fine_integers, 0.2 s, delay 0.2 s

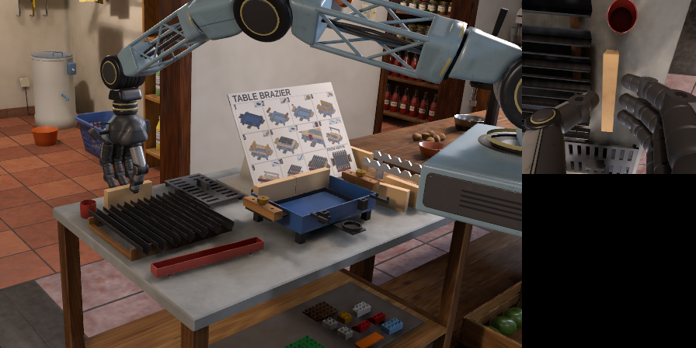R 940 100 70, -5 2 -100, 97 -25 -5, 28, tips 0 -27 176, 30 25 178, 0 25 178, -30 25 178. Base. Camera -73 1109 599, 49 -80 -33, -84 -54 5
93984,9974,7039,-24469,-18977,455,2804,0,-2657,17581,3034,2537,17787,0,2477,17762,-3034,2477,17811,0,0,0

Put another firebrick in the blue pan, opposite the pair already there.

93942,9945,6269,-24484,-18976,435,1464,0,-1777,17579,3034,1591,17798,0,2083,17777,-3034,1584,17813,0,-2,0
